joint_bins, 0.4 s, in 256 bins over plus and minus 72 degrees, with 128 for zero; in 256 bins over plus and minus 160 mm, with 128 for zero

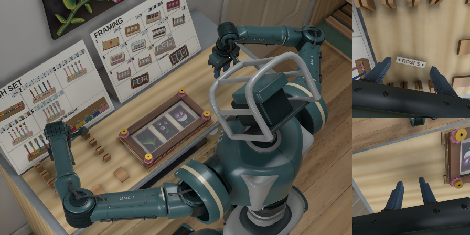R joints 78 59 -71 118 -90 101 -122, 397 -247 130, -1 0 -100, 1 100 0, 34. L joints 93 59 -104 84 -87 79 -84, 500 380 48, -1 -1 -100, -95 32 0, 86. Torso joints 384. Base. Camera -326 693 1588, 39 -39 -83, -67 -74 3

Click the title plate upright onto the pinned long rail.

128 128 128 128 128 128 128 79 124 127 127 127 125 123 129 200 128 128 128 128
